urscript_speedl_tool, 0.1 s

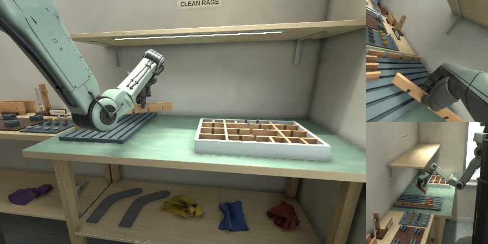R -209 178 942, -8 98 16, -44 -18 88, 3, tips 19 44 148, 31 66 150, 7 67 150, -13 45 71. Base. Camera 295, 0 28 96, 100 2 0

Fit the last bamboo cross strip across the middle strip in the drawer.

speedl(in_tool([-0.201, -0.171, -0.025, 0.06, -0.17, 1.12]), a=5)
rq_move(255)
set_thumb([0.000, 0.000, 0.000])
set_index([0.000, 0.000, 0.000])
set_middle([0.000, 0.000, 0.000])
set_ring([0.000, 0.000, 0.000])
set_base([0.000, 0.000, 0.00])
